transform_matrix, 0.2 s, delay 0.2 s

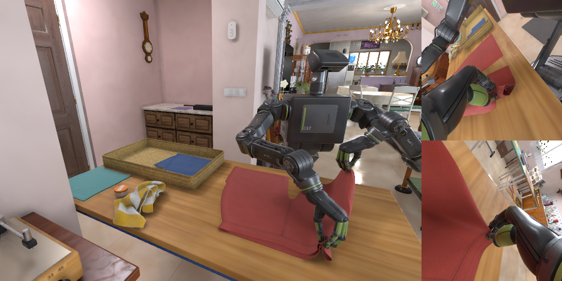R 670 -169 854, 27 -15 -95, 46 89 -1, 2, tips 14 38 125, 20 55 125, 2 54 127, -13 48 121, -27 50 109. L 336 41 927, 0 0 -100, 28 96 0, 0, tips 14 -38 125, 22 -52 126, 3 -55 126, -13 -48 122, -28 -49 109. Base. Camera 1159 -437 1295, -95 -9 -31, -9 100 -1
right matrix: -0.848 0.460 0.265 0.670 0.435 0.888 -0.147 -0.169 -0.303 -0.009 -0.953 0.854; gripper: 0.002; thumb: 0.014 0.038 0.125; index: 0.020 0.055 0.125; middle: 0.002 0.054 0.127; ring: -0.013 0.048 0.121; little: -0.027 0.050 0.109
left matrix: -0.959 0.285 -0.003 0.336 0.285 0.959 0.000 0.041 0.003 -0.001 -1.000 0.927; gripper: 0.000; thumb: 0.014 -0.038 0.125; index: 0.022 -0.052 0.126; middle: 0.003 -0.055 0.126; ring: -0.013 -0.048 0.122; little: -0.028 -0.049 0.109
base: 0.000 0.000 0.000

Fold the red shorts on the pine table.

right matrix: -0.848 0.459 0.265 0.669 0.435 0.888 -0.147 -0.173 -0.303 -0.009 -0.953 0.864; gripper: 0.000; thumb: 0.019 0.071 0.108; index: 0.020 0.041 0.119; middle: 0.005 0.041 0.121; ring: -0.012 0.049 0.121
left matrix: -0.958 0.286 -0.004 0.328 0.286 0.958 0.001 0.017 0.004 -0.001 -1.000 0.957; thumb: 0.019 -0.072 0.108; index: 0.019 -0.034 0.117; middle: 0.004 -0.045 0.121; ring: -0.012 -0.047 0.122; little: -0.028 -0.050 0.109
